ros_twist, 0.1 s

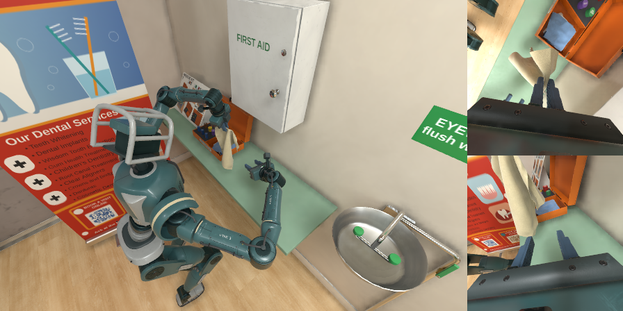R 484 -118 165, 13 92 -38, 99 -14 1, 46. L 450 49 311, 31 14 -94, 86 38 34, 8. Base. Camera -4 -684 935, 41 60 -69, 81 -59 -4

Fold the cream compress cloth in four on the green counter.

right_twist: {linear: {x: 0.000, y: 0.047, z: 0.016}, angular: {x: 0.06, y: -0.05, z: -0.12}}
right_gripper: {position: 0.046}
left_twist: {linear: {x: -0.005, y: -0.002, z: 0.001}, angular: {x: -0.01, y: 0.00, z: 0.37}}
left_gripper: {position: 0.005}
cmd_vel: {linear: {x: 0.000, y: 0.000}, angular: {z: 0.00}}
